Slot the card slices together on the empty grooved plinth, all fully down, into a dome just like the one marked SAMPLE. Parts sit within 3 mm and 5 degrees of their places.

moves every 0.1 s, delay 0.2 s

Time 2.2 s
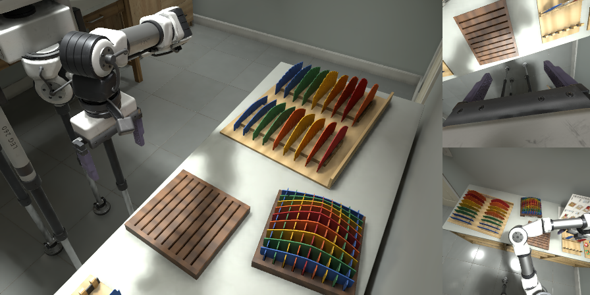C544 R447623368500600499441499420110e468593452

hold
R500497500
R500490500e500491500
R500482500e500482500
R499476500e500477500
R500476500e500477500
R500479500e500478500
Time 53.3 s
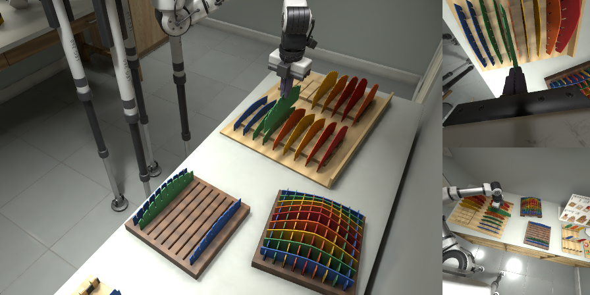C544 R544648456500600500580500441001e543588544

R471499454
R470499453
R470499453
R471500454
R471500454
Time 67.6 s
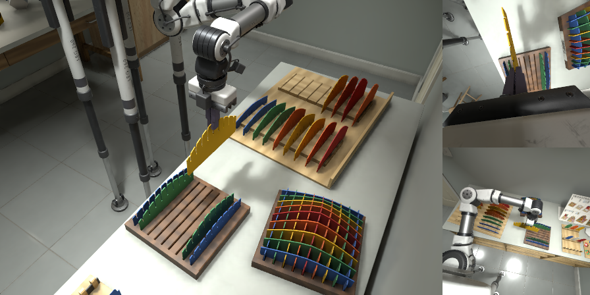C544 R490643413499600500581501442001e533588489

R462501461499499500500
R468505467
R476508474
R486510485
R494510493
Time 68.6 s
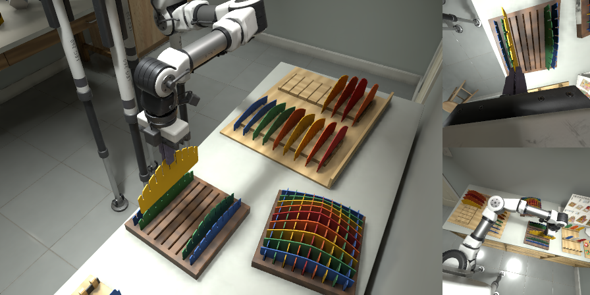C544 R468647390499600500582500443001e517591467

R500505500
R500513500
R500524500
R501533500
R501536500
R500534500
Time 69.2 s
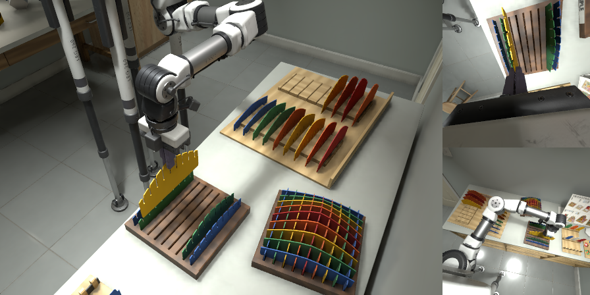C544 R468654390499600500582500443001e518596466

R499526501
R500519500
R500514500
R500511500
R500510500
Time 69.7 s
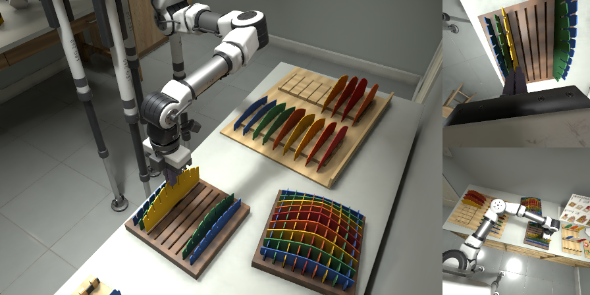C544 R468669390499600500582500443001e519602465

R500510500
R500511500
R500508500
R500504500
hold
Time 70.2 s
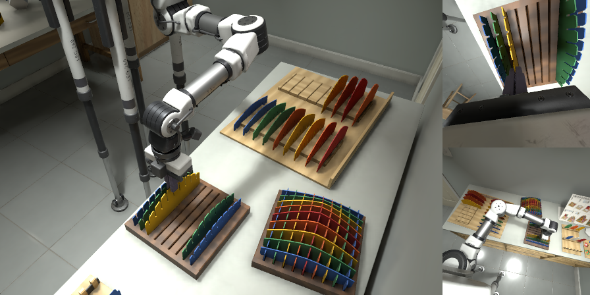C544 R468674390499600500582500443001e519604465

hold
R500501500500500500510
R500501500500500500507
hold
hold
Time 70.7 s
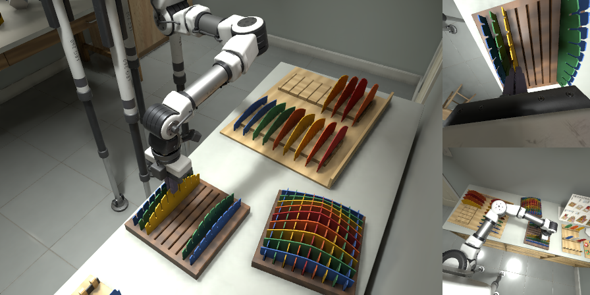C544 R468675390500600500582500443010e519604464

hold
hold
hold
hold
R500493500
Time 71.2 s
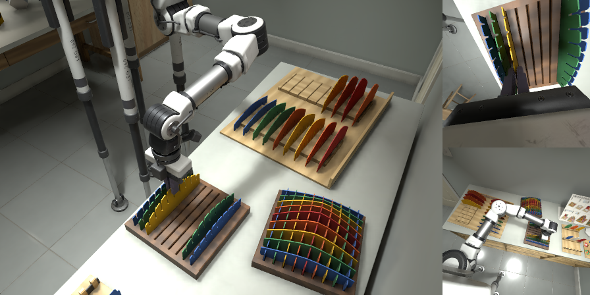C544 R468675390500600500582500443006e519604465

R501484500
R505473504
R512468510500500500512
R524476522
R535489533500501500500
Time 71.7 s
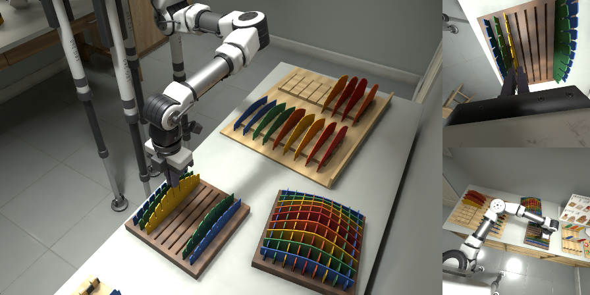C544 R470665392500600500582500443006e520599468

R542498539
R543500540
R542500540
R542500539
R542500539
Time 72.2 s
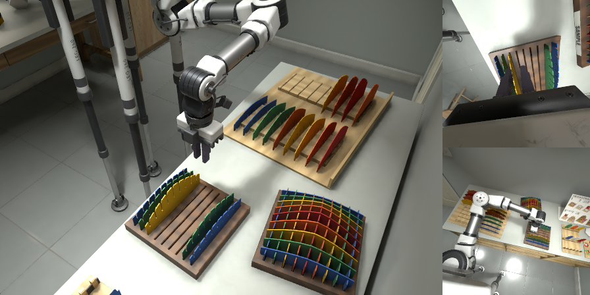C544 R491662412500600499582500442018e536596490

R542500539
R542500539501501500500
R542500539
R542500539
R542499539
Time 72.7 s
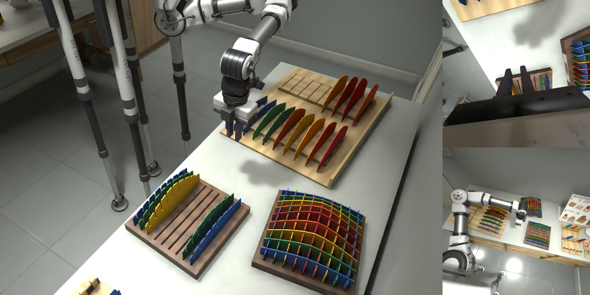C544 R513662433500600499581500441018e545595517

R542500539
R542500539
R543500539e497506545
R542500539e495507544
R542500539500501500500
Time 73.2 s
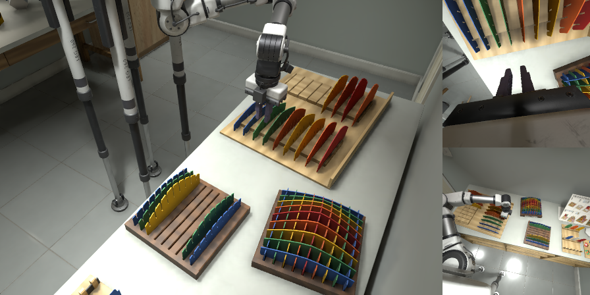C544 R536662454500600499581500441018e545597544

R542499538
R542500538
R542500539
R542500539
R542500539
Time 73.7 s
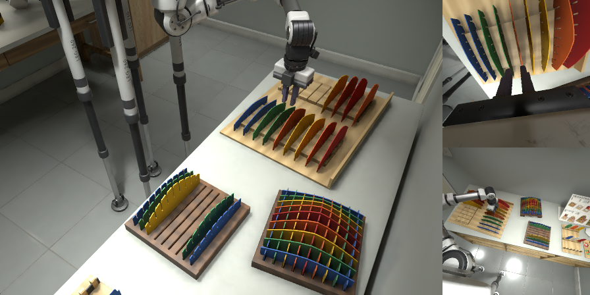C544 R558662474500600499580499440018e540599564

R542500539
R543500539
R543500539500501499500
R542500539
R542500539
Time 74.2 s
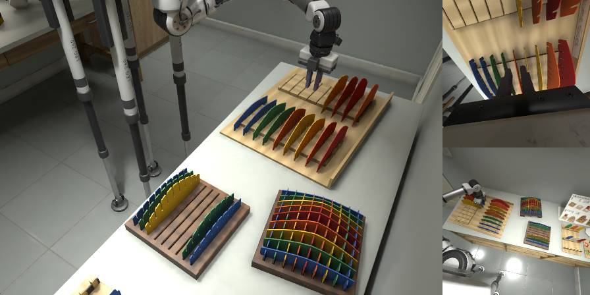C544 R580662495500600499580499440018e535602575

R542500538
R541500538
R539502536
R534505531
R526509523
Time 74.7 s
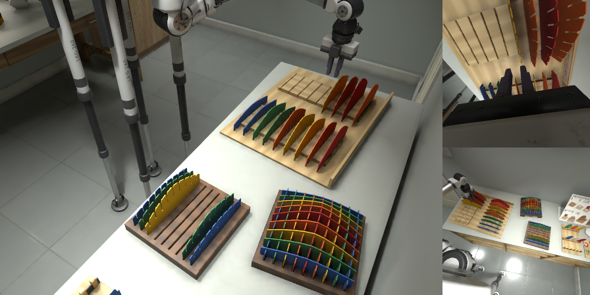C544 R602662516500600499580499440018e535604577

R516511514
R507510506
R502506501
hold
hold
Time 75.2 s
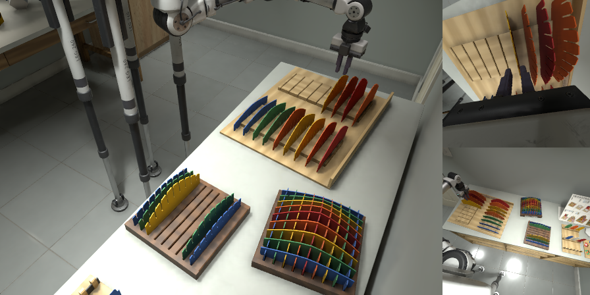C544 R610666523501600499580499440018e536607576

R500500500
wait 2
R500504500
R500509500500501500500
R500515500
R500517500
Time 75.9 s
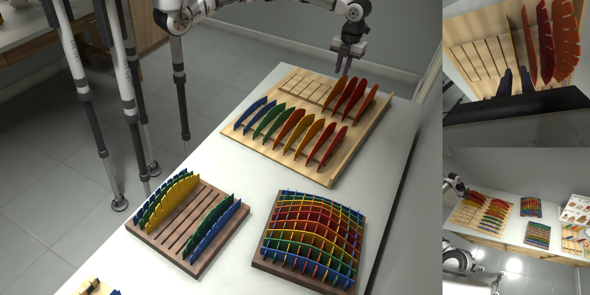C544 R610668523501600499580499439018e536608576

R500514499
R500509499
R500505500
hold
hold
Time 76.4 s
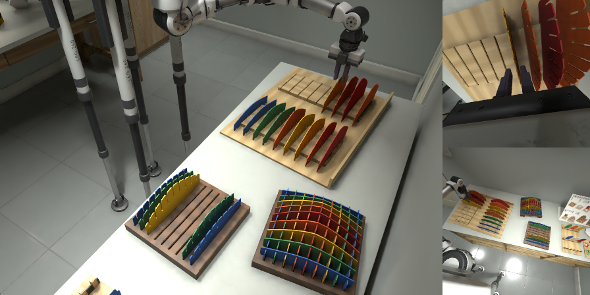C544 R610674523501600499579499439018e536611576

R500500500501500500482
hold
R500500500500500500500
hold
hold
